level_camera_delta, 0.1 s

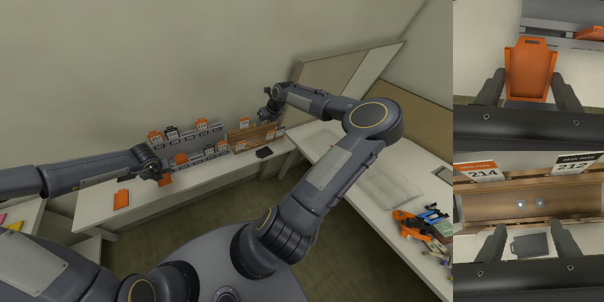R 192 521 603, -13 95 28, 91 0 40, 57. L -290 598 342, -12 96 27, 91 0 42, 60. Base. Camera 684, 0 78 63, 100 0 0

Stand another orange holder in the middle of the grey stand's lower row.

R534505511499500500500 L528494509518500508494 B500500500
